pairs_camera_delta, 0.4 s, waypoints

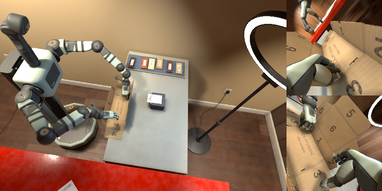R -230 159 1286, 6 48 88, 98 -20 4, 65, tips 12 0 105, 18 78 105, 3 78 105, -11 79 102. L -158 5 1496, -6 52 85, 2 -85 52, 0, tips 13 -31 103, 18 -41 104, 4 -41 104, -10 -43 102. Base. Camera 2179, 7 -50 -86

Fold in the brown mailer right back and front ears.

R: position x=+46 y=+91 z=-8 rotation rx=-0.8 ry=-2.4 rz=+2.4 grip=+1 thumb thumb_x=+1 thumb_y=+0 thumb_z=+0 index index_x=+0 index_y=+0 index_z=+0 middle middle_x=+0 middle_y=+0 middle_z=+0 ring ring_x=+0 ring_y=+0 ring_z=+0 | L: position x=-3 y=+6 z=+15 rotation rx=+0.1 ry=-0.5 rz=+0.8 thumb thumb_x=+1 thumb_y=-18 thumb_z=-7 index index_x=-1 index_y=+6 index_z=-3 middle middle_x=+0 middle_y=+6 middle_z=-2 ring ring_x=+0 ring_y=+1 ring_z=+0 | base forward=+0 left=+0 turn_left=+0.0
